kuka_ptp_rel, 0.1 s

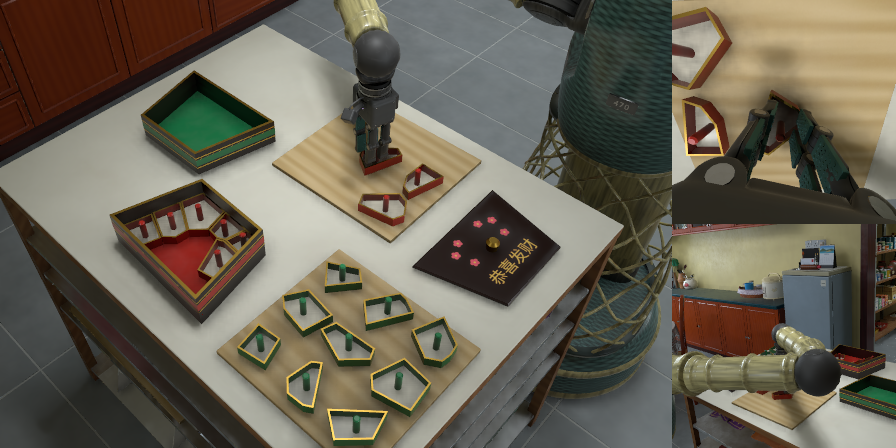R joints 134 80 45 133 -86 -85 74, 506 -392 58, -1 -1 -100, -41 -91 1, 28. Torso joints 567. Base. Camera 1444 212 1049, -54 -40 -74, -60 80 0

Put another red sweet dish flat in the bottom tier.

PTP_REL {A1 -0.03, A2 -0.08, A3 -0.02, A4 -0.05, A5 0.01, A6 0.06, A7 0.01}
GRIP(0.0)
